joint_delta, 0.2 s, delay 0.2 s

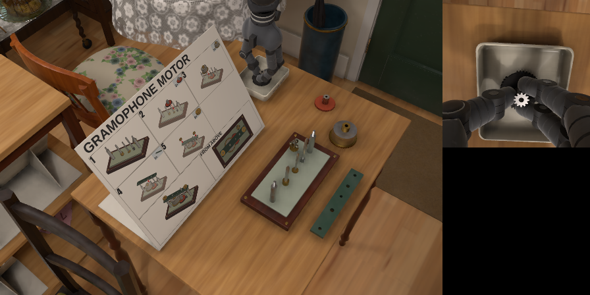R joints 118 27 -129 82 -68 28 -45, 903 -255 33, 0 0 -100, -99 -12 0, 0, tips 0 -11 176, 15 11 179, -15 10 178. Torso joints 484. Base. Camera 361 431 882, 42 -40 -81, -73 -69 -4

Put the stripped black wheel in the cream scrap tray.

R499500500500501499500513t500493500i500506500m500507501 B500500500
